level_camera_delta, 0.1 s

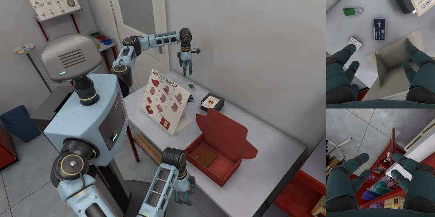R 26 825 327, 18 96 -21, 32 15 94, 40, tips 18 -28 131, 19 28 131, -19 28 131, -19 -28 131. L 82 721 1078, -1 100 -1, 16 0 -99, 86, tips 19 51 131, 19 -51 131, -19 -51 131, -19 51 131. Base. Camera 991, -6 70 71, 100 8 0

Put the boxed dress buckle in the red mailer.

R500500500500500500499t500500500i500500501m500500500r500500500 L499571501501500499500t500500499i500500500m500500500r500500500 B500500500
